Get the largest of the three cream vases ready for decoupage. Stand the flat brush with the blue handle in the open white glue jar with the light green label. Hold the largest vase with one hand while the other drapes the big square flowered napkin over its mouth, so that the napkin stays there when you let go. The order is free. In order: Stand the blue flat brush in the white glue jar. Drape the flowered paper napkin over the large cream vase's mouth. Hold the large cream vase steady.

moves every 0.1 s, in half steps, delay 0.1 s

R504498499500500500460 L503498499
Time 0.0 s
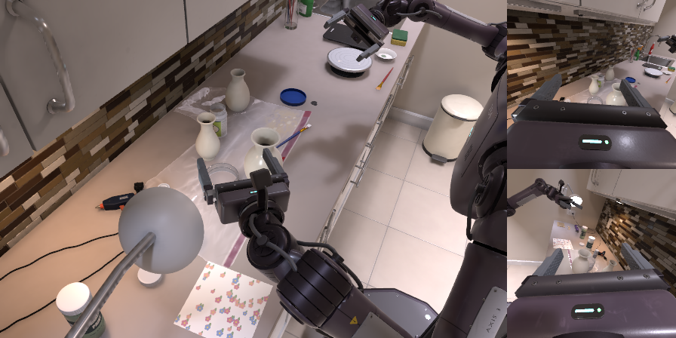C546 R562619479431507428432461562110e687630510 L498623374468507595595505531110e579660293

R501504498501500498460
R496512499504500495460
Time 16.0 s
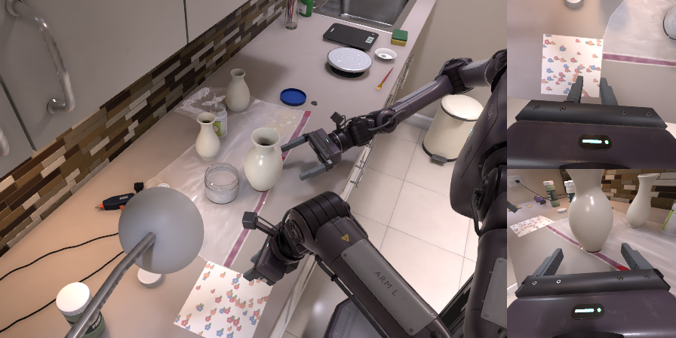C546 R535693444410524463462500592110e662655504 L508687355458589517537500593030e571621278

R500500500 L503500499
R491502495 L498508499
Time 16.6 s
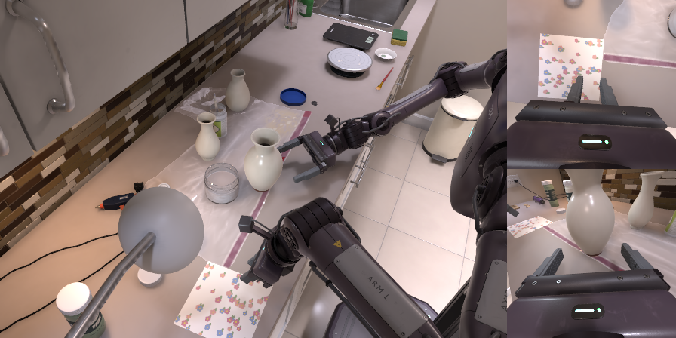C546 R530694441410524463462500592110e657658502 L506692356458589517537500593030e570626279

R452514478 L475548511
R460512481 L482538509
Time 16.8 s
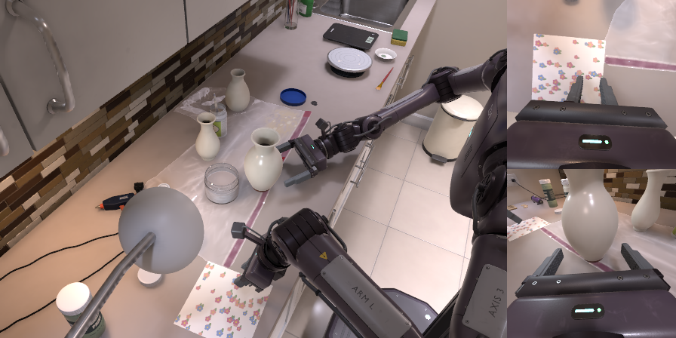C546 R523696439410524463462500592110e651660499 L502699357458589517537500593030e570634282

R467506485 L489530507
R476504490499500502500 L494522504
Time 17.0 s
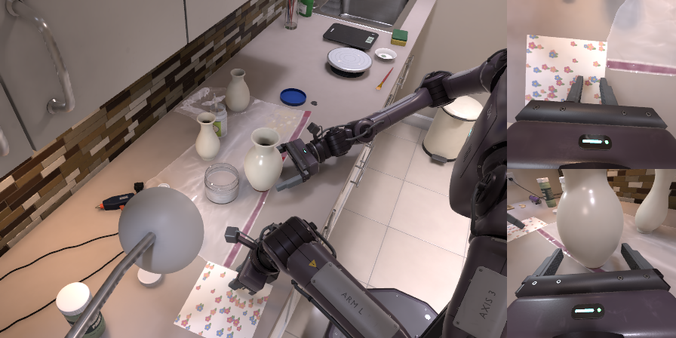C546 R518698437410524463462500592110e647662496 L500704358458589517537500593030e570638284

R485504493499500502477 L501514503499500502492
R495502496500500500500
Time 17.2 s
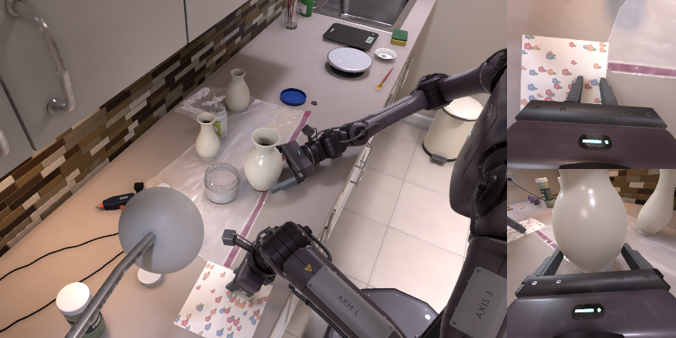C546 R515698435410524463461500592110e644663494 L499706359458589517537500593030e570640285

R500498500 L504500499501500503490
hold
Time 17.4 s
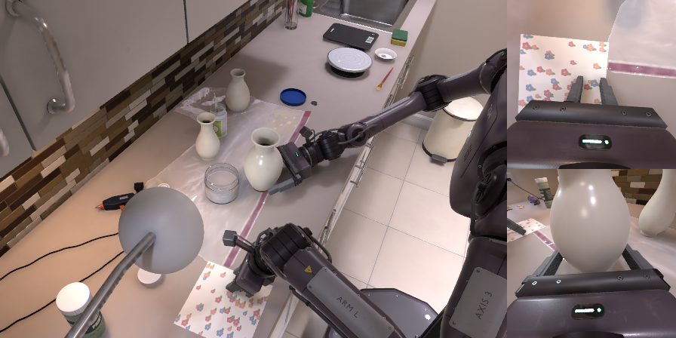C546 R514699435410524462461500592104e643664493 L499707359457589516537500593030e570640285

L503502499500500500490
hold
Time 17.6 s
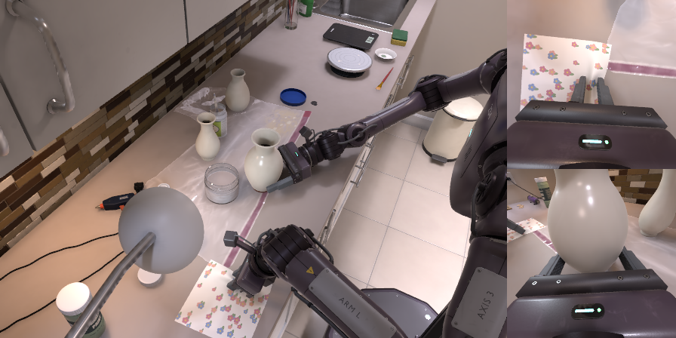C546 R514699435410524463461500592093e642664493 L499707359457588517537500593021e570640284

R502498501500500500492
L504502499500498500494
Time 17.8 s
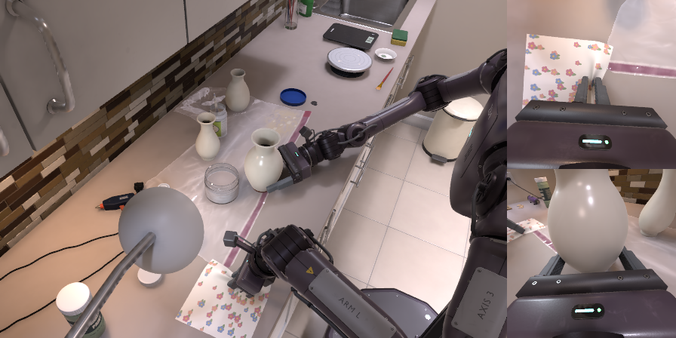C546 R514699435410524463461500592093e642664493 L499707359457588517537500593012e570640284

L504502499500498500494
L504502499500500500495
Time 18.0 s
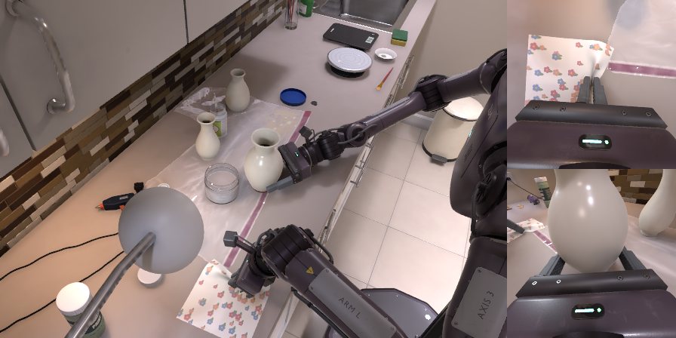C546 R514699435410524463461500592093e642664493 L499707359456588517536500593003e570640284

hold
hold
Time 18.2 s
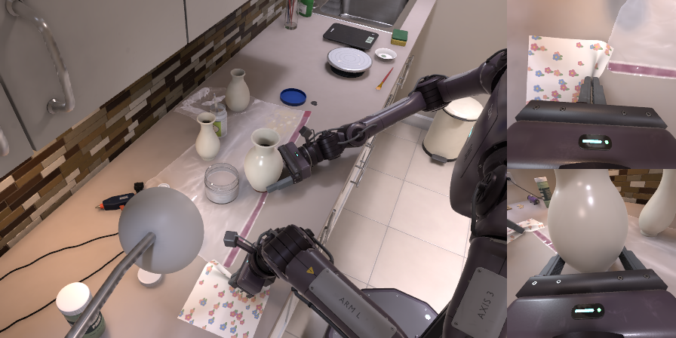C546 R514699435410524463461500592093e642664493 L499707359456588517536500593003e571639284

hold
hold
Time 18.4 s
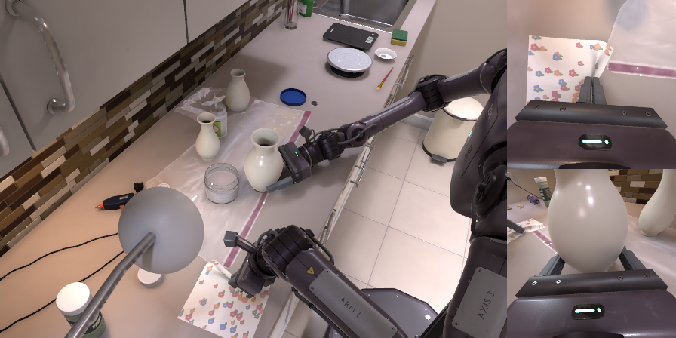C546 R514699435410524463461500592093e642664493 L499707359456588517536500593002e571639284

hold
hold
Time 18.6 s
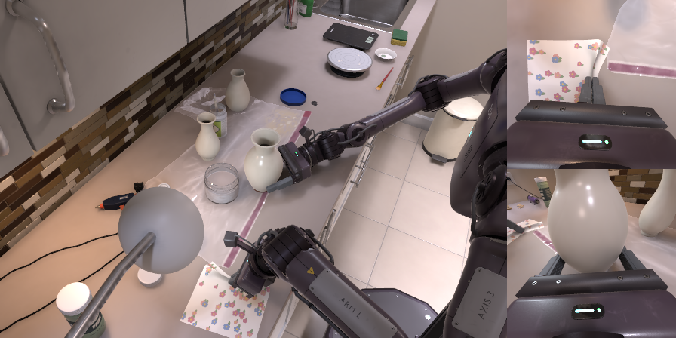C546 R514699435410524463461500592093e642664493 L499707359456588517536500593002e571639284

hold
hold
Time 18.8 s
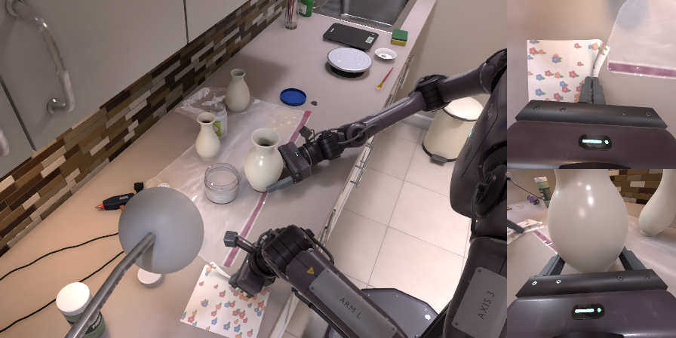C546 R514699435410524463461500592093e642664493 L499707359456588517536500593002e571639284

L504490499
L504476501
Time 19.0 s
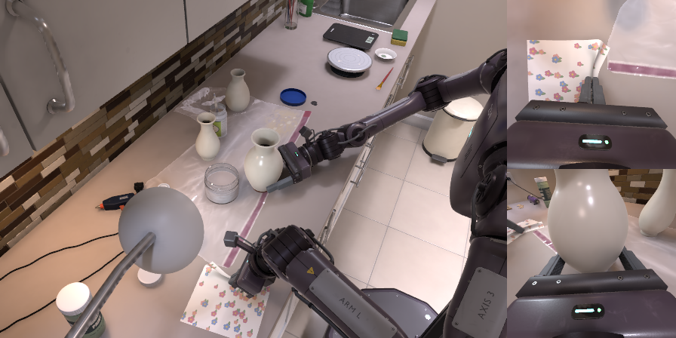C546 R514699435410524463461500592093e642664493 L499707359456588517536500593002e571639284

L504454508
L508436515
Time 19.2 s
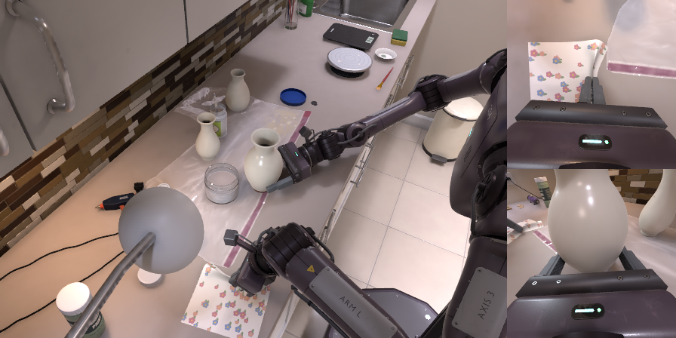C546 R514699435410524463461500592093e642664493 L499705359456588517536500593002e570639284

L510422528e467500523
L511416537e454492531
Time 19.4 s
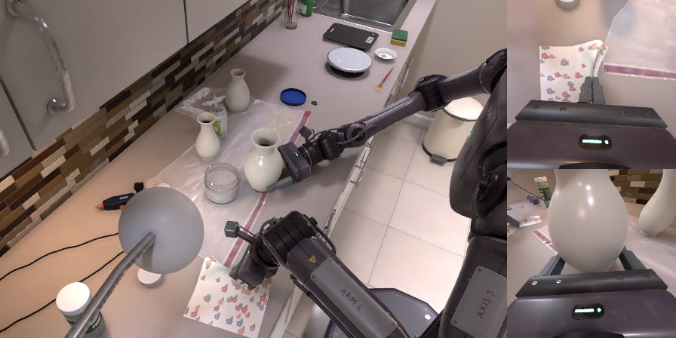C546 R514699435410524463461500592093e642664493 L499698360456588517536500593002e568638285

L512430535e455486530
L510448528e464482522
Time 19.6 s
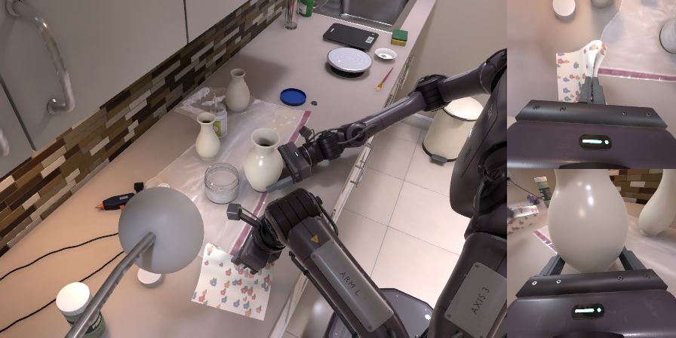C546 R514699435410524463462500592093e642663493 L500689365456588517536500593002e564637288

L510454526e465464518
L508454526e464444514
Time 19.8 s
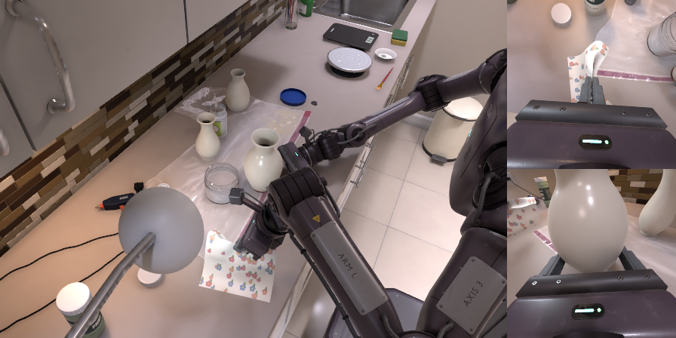C546 R514699435410524463461500592093e642664493 L501683368456588517536500593002e560634290

L508456528e466440514
L507458530e469444517
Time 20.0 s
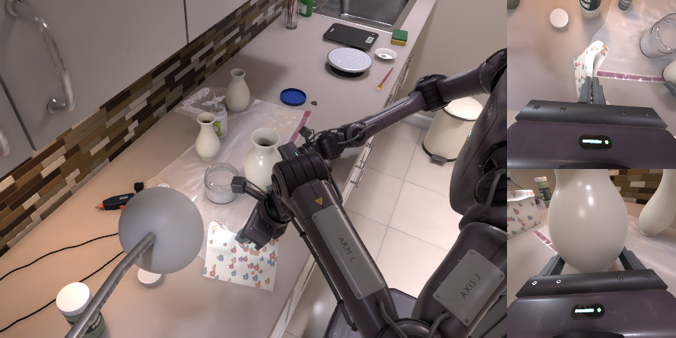C546 R514699435410524463462500592093e642663493 L502678371456588517536500593002e556628291

L509458530e471446518
L509458530e473444525
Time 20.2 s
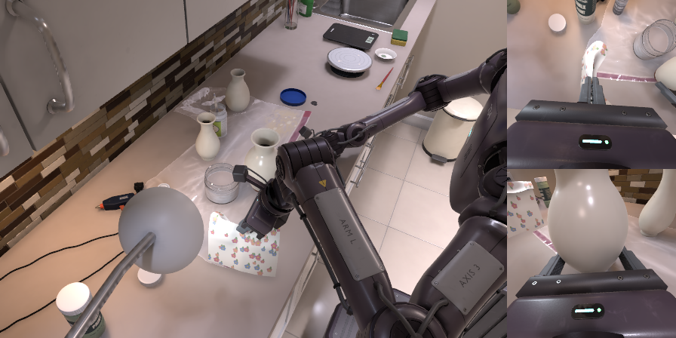C546 R514699435410524463462500592093e642663493 L502674374456588517536500593002e553622293

L510454535500502500500e472442527
Re496498499 L509448543e474438536
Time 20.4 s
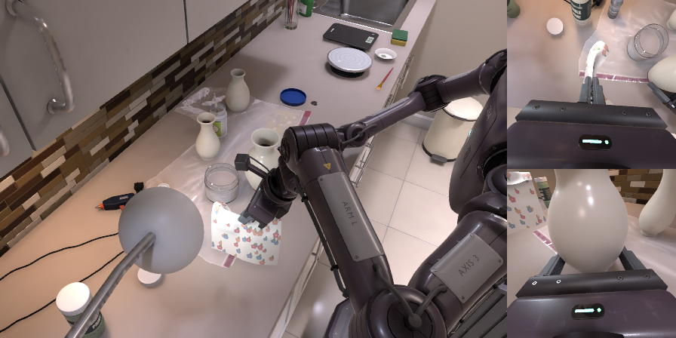C546 R514699435410524463461500592093e642664494 L503670377456588517536500593002e550615295

L509446549500504500500e474436542
L511440562502510501500e476440547
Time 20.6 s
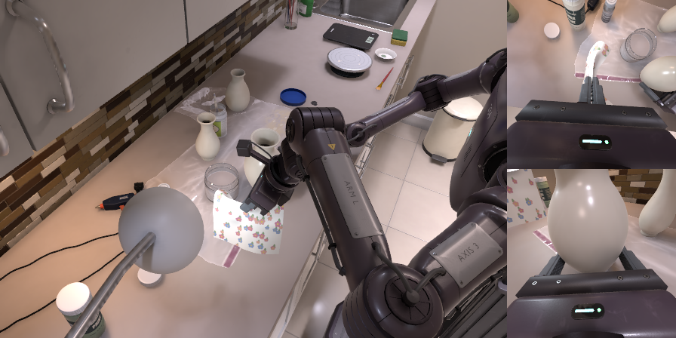C546 R514699435410524463461500592093e642663493 L504664382457588517537500593002e547609299

L512436575503516503500e479440552
L511440583503522505500e483438553
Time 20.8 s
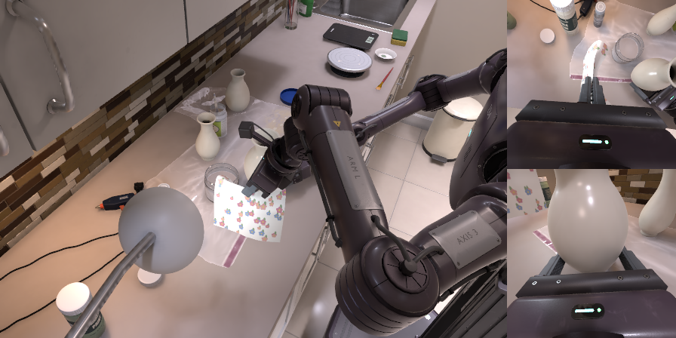C546 R514699435410524463462500592093e642664494 L505658388457588519540499592002e545602303

L509446589503524505500e489434555
L508454593504526506500e493440554
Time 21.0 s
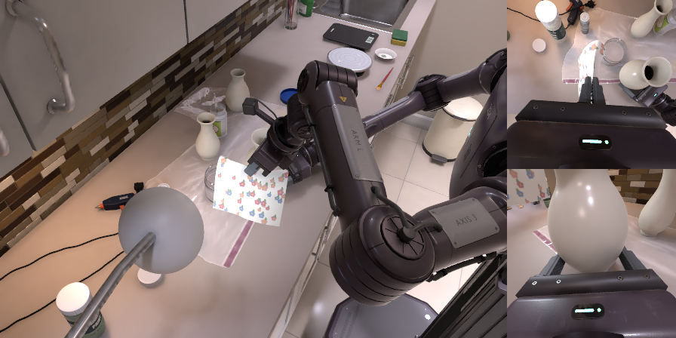C546 R514699435410524463461500592093e642663494 L506651397457587523547500588002e543595309

L503462594506528506500e492460556
L497476587506528506500
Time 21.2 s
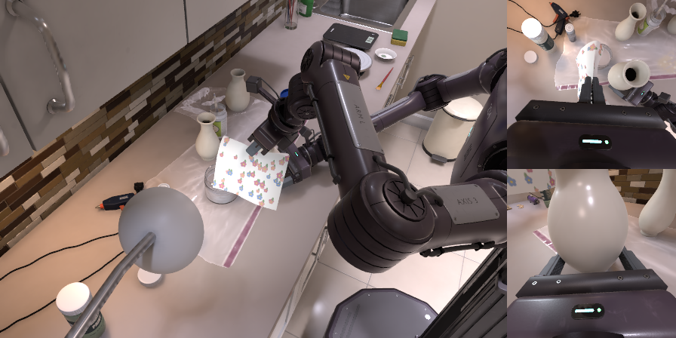C546 R514699435410524463461500592093e642663493 L506646408458586528556499583002e542587315

L494486576504526506500
L495492553504518506500
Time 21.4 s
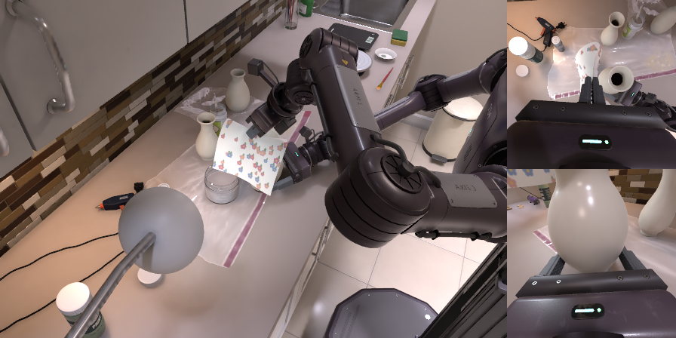C546 R514699435410524463461500592093e642663494 L506644418460585534564499577002e541585321

L498496531503510505500
L501498511
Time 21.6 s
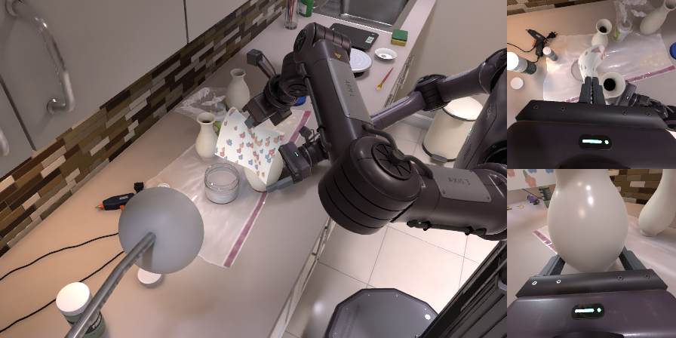C546 R514699435410524462461500592093e642663494 L505643424461584539570500572002e540585324

hold
L503498499
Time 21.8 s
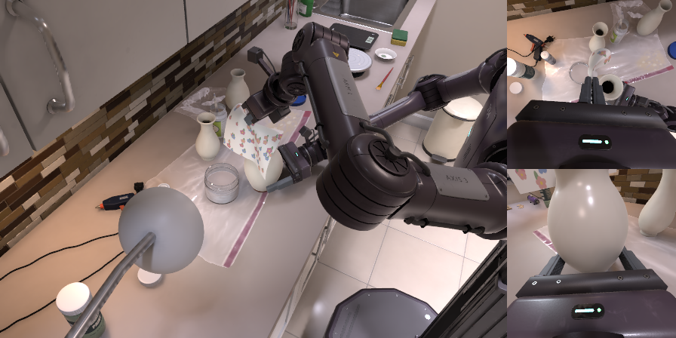C546 R514699435410524463461500592093e642663494 L504643426461583539571500570002e540585325

hold
hold
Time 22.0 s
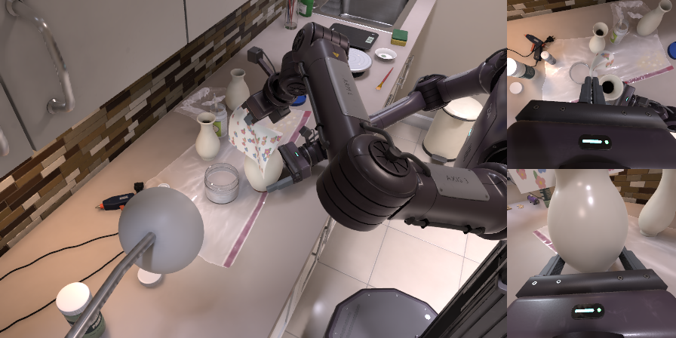C546 R514699435410524463462500592093e642663494 L504643426461583539571500570002e540585325

hold
L502500501
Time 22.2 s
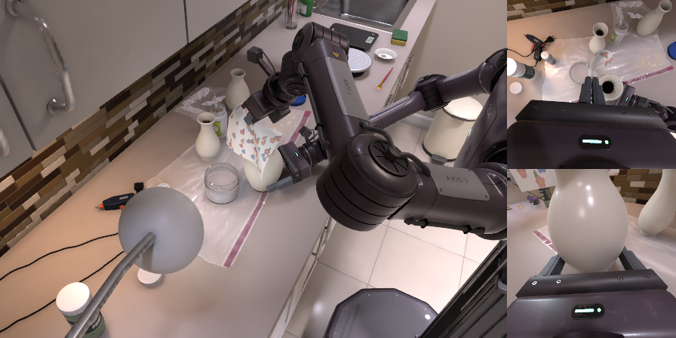C546 R514699435410524463462500592093e642663494 L504643426461583539571500571002e540585325

hold
hold
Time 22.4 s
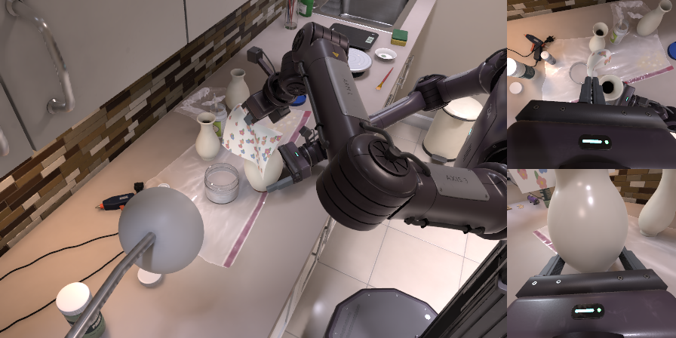C546 R514699435410524463462500592093e642663494 L504643426461583539571500571002e540585325

hold
L511500506
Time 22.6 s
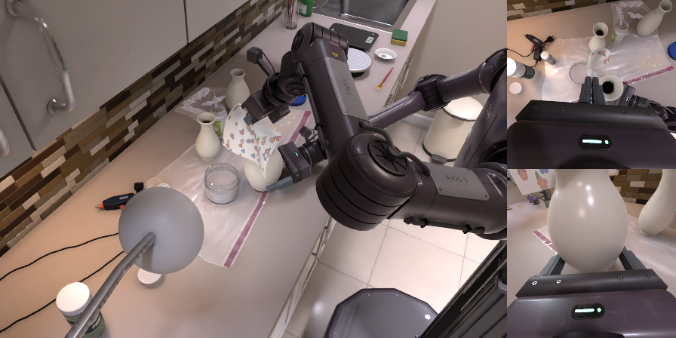C546 R514699435410524463461500592093e642663494 L504643426461583539571500571002e540585325

L520504515
L527506526
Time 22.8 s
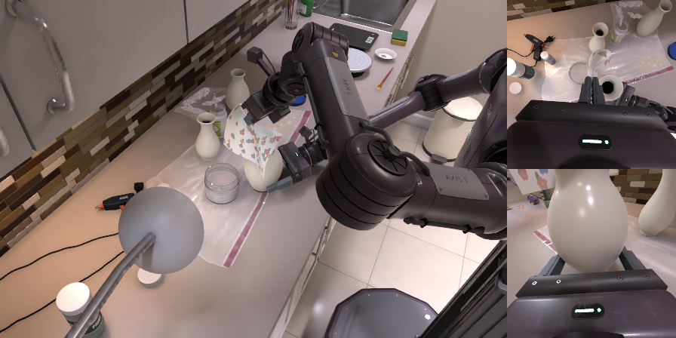C546 R514699435410524463462500592093e642663494 L505643427461583539571500571002e540585326

L534508532
L536512533
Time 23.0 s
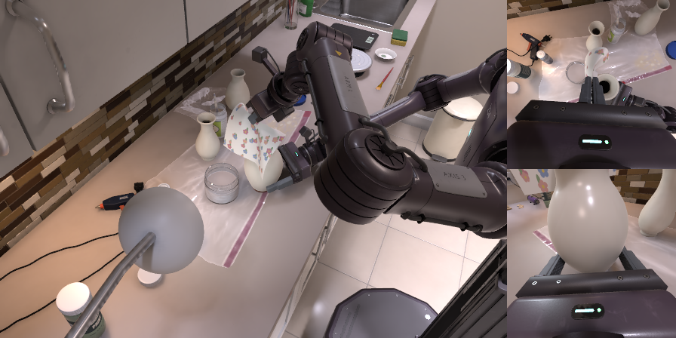C546 R514699435410524463462500592093e642663494 L507644429461583539571500571002e539585329

L536514531
L534518530
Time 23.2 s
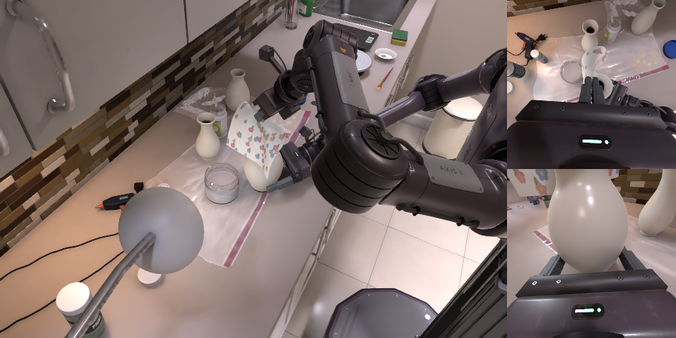C546 R514699435410524463461500592093e642663494 L511646433460583539571500571002e539585332

L533522529e497498535
L529524526
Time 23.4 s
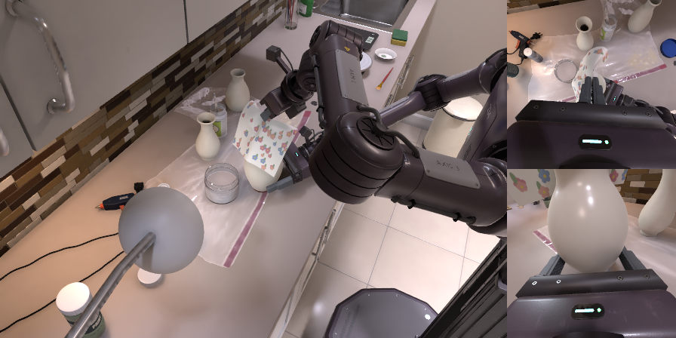C546 R514699435410524463461500592093e642663494 L515648437460583539571500571002e538585336

L528524524
L522524517
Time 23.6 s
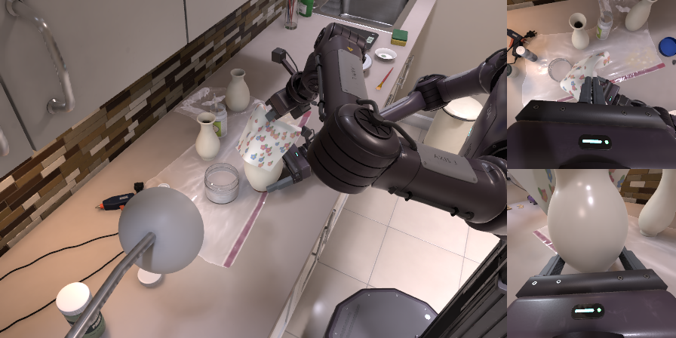C546 R514699435410524463461500592093e642663494 L518650440460583539571500571002e538584340

L517522512
L514520509
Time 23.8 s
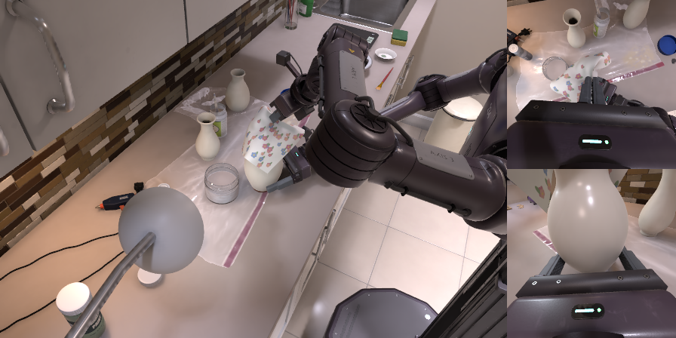C546 R514699435410524463461500592093e642663494 L520653442460583539571500571002e538585343

L514520509
L512520508
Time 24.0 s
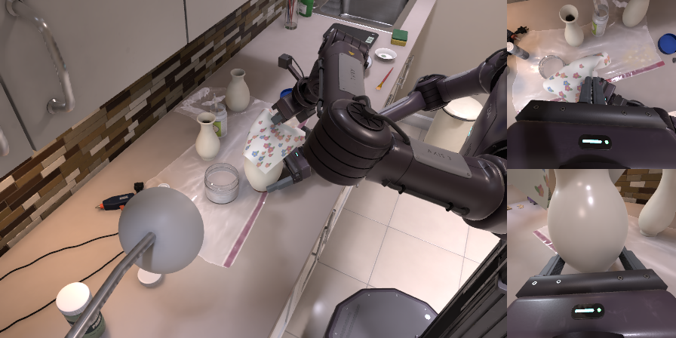C546 R514699435410524463461500592093e642663494 L522656443460583539571500571002e538586344

L509516505
L506508502
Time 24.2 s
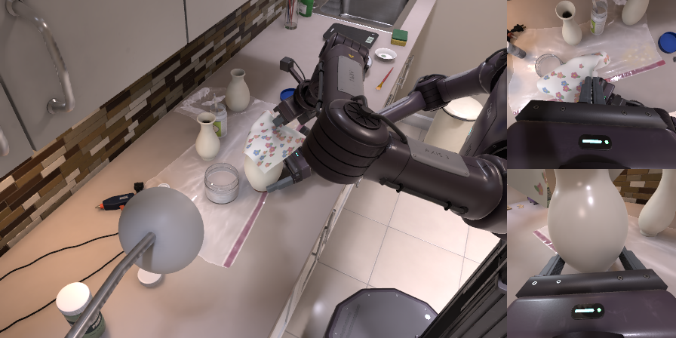C546 R514699435410524463461500592093e642663494 L523658444460583539571500571002e537587346

hold
hold
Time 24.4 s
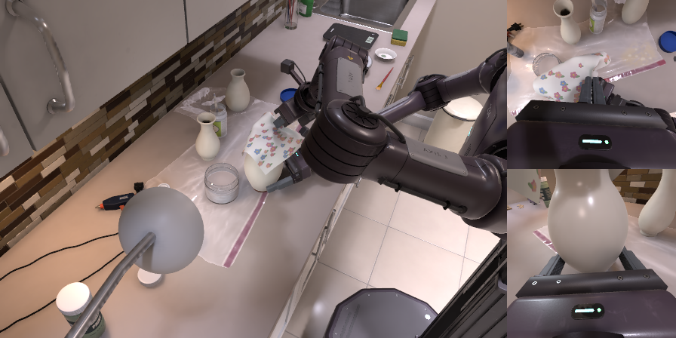C546 R514699435410524463461500592093e642663494 L523660445461583539571500571002e537588346

hold
L503498499
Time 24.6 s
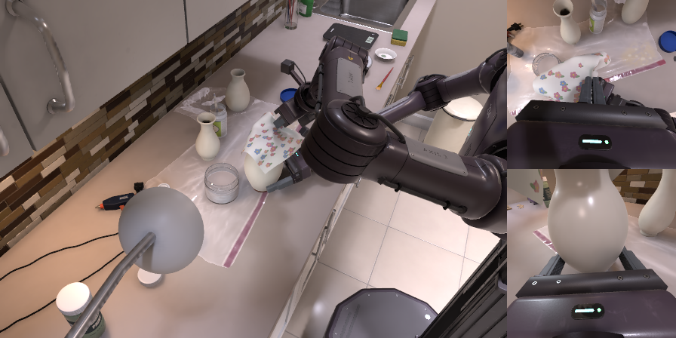C546 R514699435410524463461500592093e642663494 L523660445461583539571500571002e537588346

hold
L503498499500500500528
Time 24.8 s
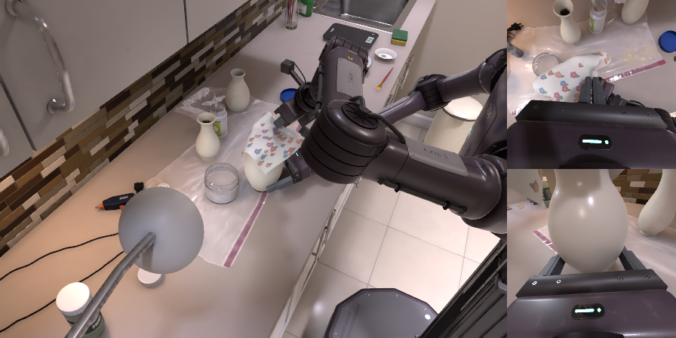C546 R514699435410524463461500592093e642663494 L523660445461583539571500571002e537588346

hold
hold
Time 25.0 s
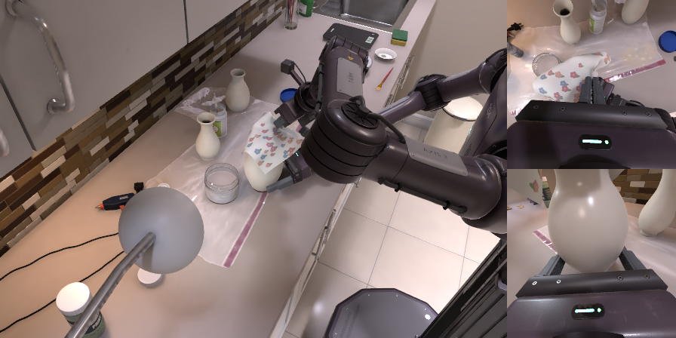C546 R514699435410524463461500592093e642663494 L523660445461583539571500571002e537588346

hold
hold
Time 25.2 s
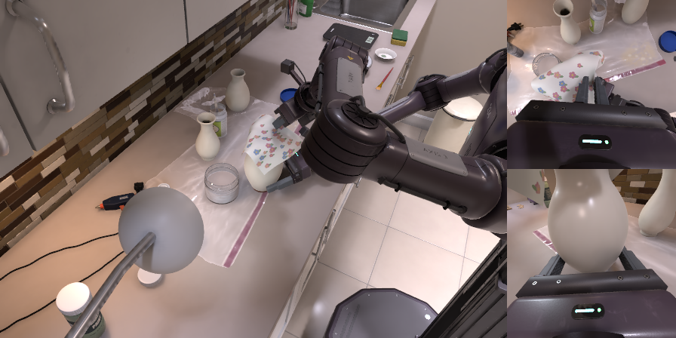C546 R514699435410524463461500592093e642663494 L523660445461583539571500571017e537588346

hold
L503494497
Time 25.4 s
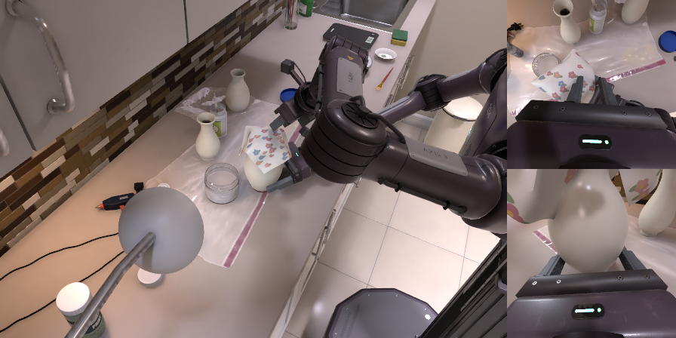C546 R514699435410524463461500592093e642663494 L523660445461583539571500571030e537588346

L506484496
L509472492
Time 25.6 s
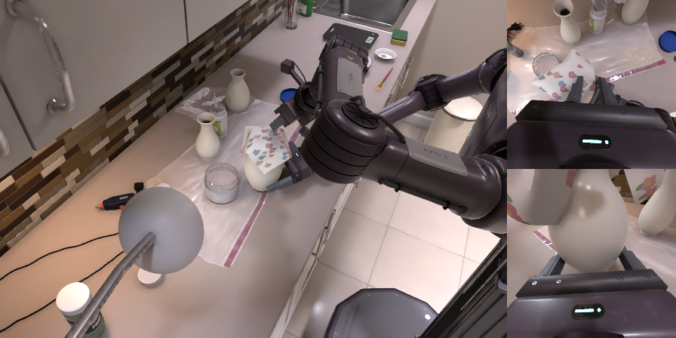C546 R514699435410524463461500592093e642663494 L523659445461583539571500571030e537588346

L513460487
R503498499500500500517 L511458478
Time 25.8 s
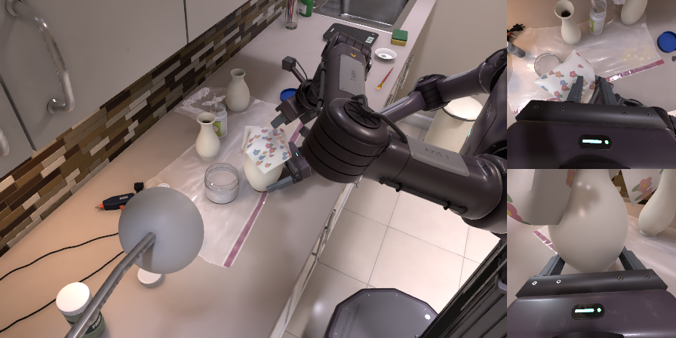C546 R514699435410524463461500592093e642663494 L524656444461583539571500570030e537586345

L508464461
L506470441
